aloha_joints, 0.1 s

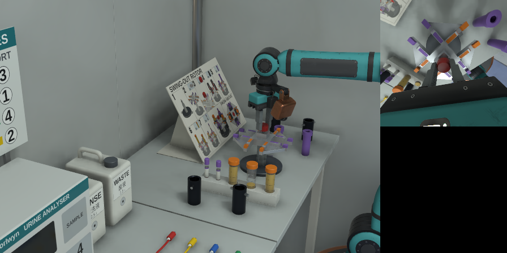R joints -12 -19 113 0 86 -146, 448 81 999, 0 0 -100, -38 -92 0, 31. Camera -252 1646 1730, 49 -77 -40, -84 -54 1
[-0.208, -0.340, 1.979, -0.004, 1.505, -2.540, 0.28]

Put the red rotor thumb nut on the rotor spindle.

[-0.209, -0.340, 1.983, -0.004, 1.500, -2.539, 0.19]
